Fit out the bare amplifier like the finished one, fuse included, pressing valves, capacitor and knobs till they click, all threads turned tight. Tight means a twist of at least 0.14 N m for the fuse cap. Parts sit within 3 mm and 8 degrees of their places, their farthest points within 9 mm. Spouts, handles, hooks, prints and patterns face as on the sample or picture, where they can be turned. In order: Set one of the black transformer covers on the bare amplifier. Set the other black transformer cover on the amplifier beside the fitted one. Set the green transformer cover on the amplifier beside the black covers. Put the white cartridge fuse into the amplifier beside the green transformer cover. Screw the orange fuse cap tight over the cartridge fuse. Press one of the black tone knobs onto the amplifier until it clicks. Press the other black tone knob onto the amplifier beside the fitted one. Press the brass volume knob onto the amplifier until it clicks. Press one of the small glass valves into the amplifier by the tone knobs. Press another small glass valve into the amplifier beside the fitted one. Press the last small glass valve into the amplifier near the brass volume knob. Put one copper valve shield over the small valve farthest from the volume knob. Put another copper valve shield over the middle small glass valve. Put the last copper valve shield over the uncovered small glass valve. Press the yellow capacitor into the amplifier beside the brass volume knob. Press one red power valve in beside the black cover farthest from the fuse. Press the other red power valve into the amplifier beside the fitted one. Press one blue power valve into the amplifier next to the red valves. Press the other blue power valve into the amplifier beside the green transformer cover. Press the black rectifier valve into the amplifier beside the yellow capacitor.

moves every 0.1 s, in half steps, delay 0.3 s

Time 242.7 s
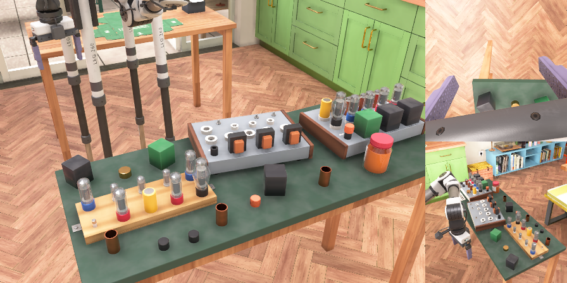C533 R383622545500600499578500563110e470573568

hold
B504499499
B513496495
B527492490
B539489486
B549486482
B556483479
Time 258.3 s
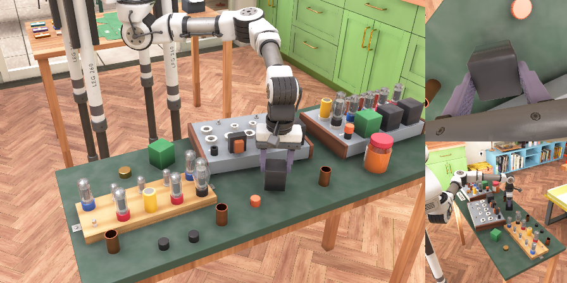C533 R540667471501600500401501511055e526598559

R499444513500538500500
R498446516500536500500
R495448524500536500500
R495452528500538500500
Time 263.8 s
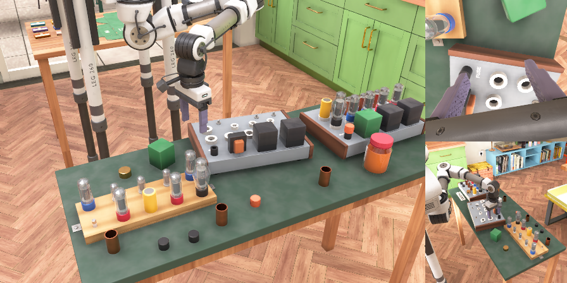C533 R485653503502600500439501579075e526583581

R452534501499488502500
R478522500
hold
R500500500500500500500
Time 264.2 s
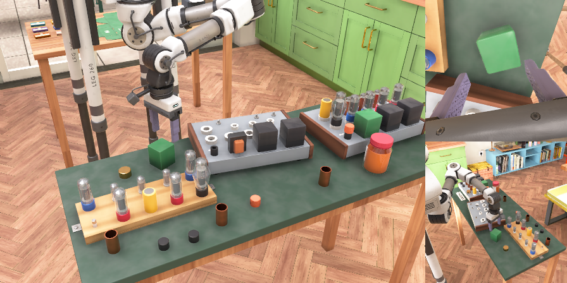C533 R464661503501600499429501570075e525584565

hold
R501502498
R501516496
R502530494
R502536494
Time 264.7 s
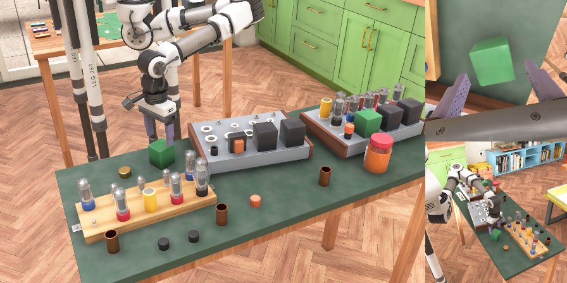C533 R460664503501600499426501567075e524585562

R501532498500498500460
R500518500500498500460
R500506500500500500460
R500502500
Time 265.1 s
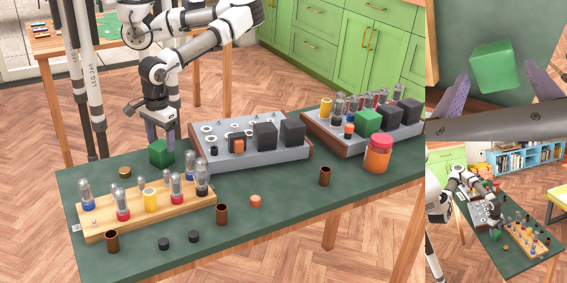C533 R460670502501600499426501567075e525588560

R500502500500500500460
R500500500500500500460
R500500500500500500490
R500500500500500500490
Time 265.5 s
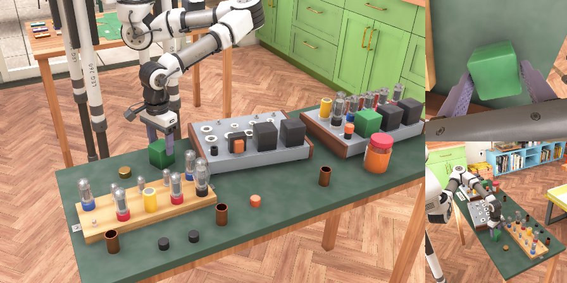C533 R460672502501600499426501567057e525589560

R500500500500500500490
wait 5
R502478501500504500500
R504452500500510500500
R518428498500514500500
R533416498500520500500
R553420495500522500500
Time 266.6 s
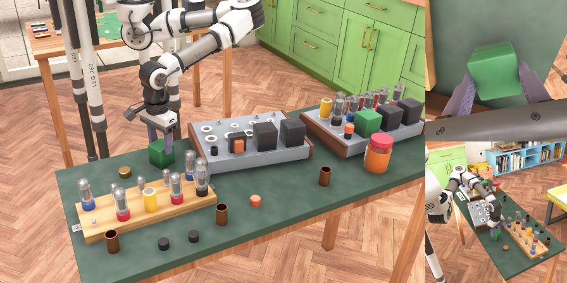C533 R460672502501600500426501567055e525588560

R569432495500522500500
R580446493500522500500
R588456494500524500500
R593464493501524498500
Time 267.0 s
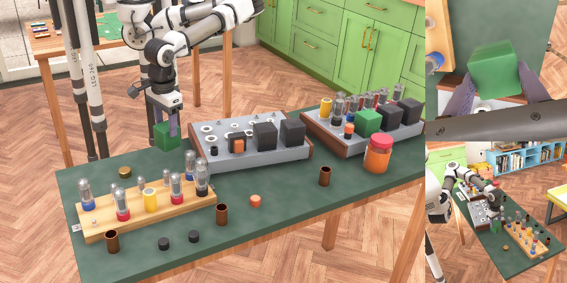C533 R465656502501600499435501576055e525581570

R593466493501522498500
R594468491500522500500
R595468492500524500500
R595474494501524498500
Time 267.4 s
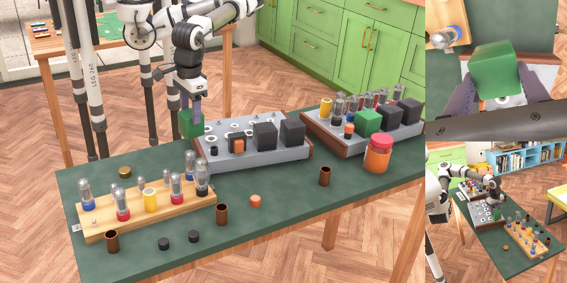C533 R486644501501600500451501587055e526582581

R588484494499520497500
R562504494498516499500
R536520497500512500500
R516516498
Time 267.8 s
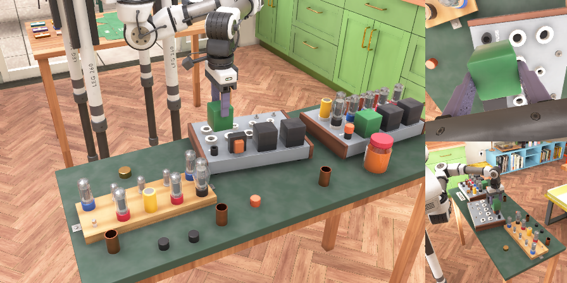C533 R506638499500600500466500594055e526583587

hold
R498500499
hold
hold
